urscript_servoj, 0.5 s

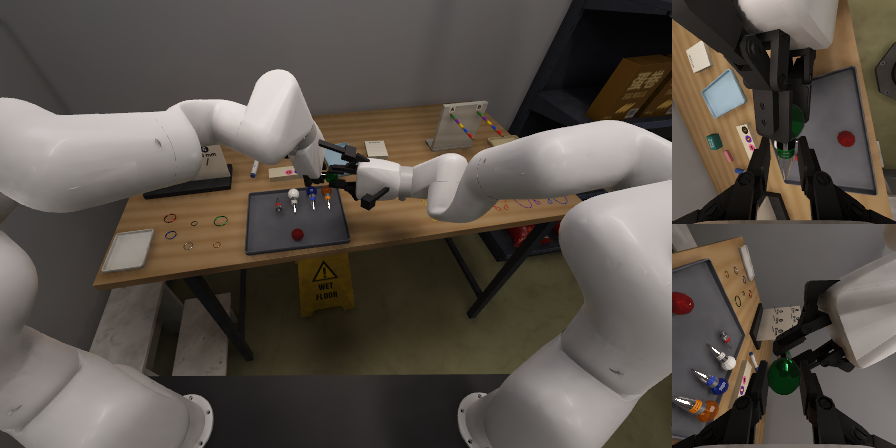R joints 31 11 -19 124 106 76 141, 546 -11 179, 17 99 -4, 11 2 99, 33. L joints 26 -1 5 113 -2 43 -69, 548 43 197, 38 -19 -91, -90 15 -41, 30. Camera -24 0 644, 66 0 -75, -1 -100 0
servoj([0.5328, 0.1855, -0.3340, 2.1703, 1.8535, 1.3221, 2.4539]) # right
rq_move(161) # right
servoj([0.4498, -0.0219, 0.0900, 1.9668, -0.0393, 0.7590, -1.1975]) # left
rq_move(170) # left

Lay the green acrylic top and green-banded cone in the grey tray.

servoj([0.5327, 0.1860, -0.3338, 2.1701, 1.8544, 1.3234, 2.4534]) # right
rq_move(255) # right
servoj([0.4496, -0.0205, 0.0910, 1.9684, -0.0406, 0.7580, -1.1961]) # left
rq_move(255) # left
